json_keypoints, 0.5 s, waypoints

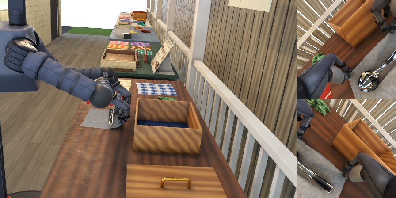R 523 -30 41, 0 0 -100, 98 -18 0, 0, tips 14 40 125, 24 47 125, 7 50 126, -10 43 56, -22 42 51. L 579 164 33, 0 0 -100, -88 47 0, 0, tips 14 -39 125, 24 -47 125, 6 -49 126, -10 -41 57, -22 -41 52. Base. Camera 152 -1453 686, 32 89 -33, 95 -31 8
{"right": {"points": [523.4, -29.5, 160.8, 513.5, -28.0, 40.8, 533.1, -31.5, 40.8], "thumb": [13.8, 39.8, 125.0], "index": [24.1, 47.2, 124.7], "middle": [6.7, 50.3, 125.8], "ring": [-10.3, 42.7, 55.8], "little": [-21.9, 41.9, 50.7]}, "left": {"points": [578.6, 164.6, 152.8, 570.1, 169.2, 32.8, 587.7, 159.7, 32.9], "thumb": [14.1, -39.0, 124.7], "index": [23.8, -46.6, 124.5], "middle": [6.2, -48.9, 125.5], "ring": [-9.6, -41.2, 56.8], "little": [-21.6, -41.2, 51.5]}, "base": [0.0, 0.0, 0.000]}

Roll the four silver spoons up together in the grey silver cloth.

{"right": {"points": [522.6, -29.7, 161.5, 512.1, -27.8, 41.6, 531.8, -31.3, 41.5], "thumb": [21.6, 85.6, 96.9], "index": [15.6, 26.1, 113.4], "middle": [3.2, 28.3, 111.5], "ring": [-10.5, 43.0, 55.7], "little": [-21.4, 41.5, 50.9]}, "left": {"points": [577.7, 166.2, 158.7, 569.1, 170.8, 38.7, 586.7, 161.3, 38.7], "thumb": [21.4, -82.8, 98.0], "index": [15.9, -26.6, 113.9], "middle": [3.3, -28.9, 112.0], "ring": [-10.2, -43.7, 55.3], "little": [-21.3, -41.2, 51.4]}, "base": [-0.3, 0.0, 0.000]}
